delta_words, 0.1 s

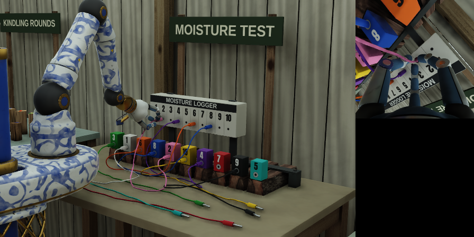R -93 387 2080, 55 48 68, 10 -85 52, 15, tips 0 -15 146, 14 8 146, -14 8 146. Base. Camera 1364, 0 18 98, 100 -1 0

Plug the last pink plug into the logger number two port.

R left 3 down 2 near 2 tipaway 8 cw 1 tipright 3 close 7t500505500i496498500m504498500 B500500500
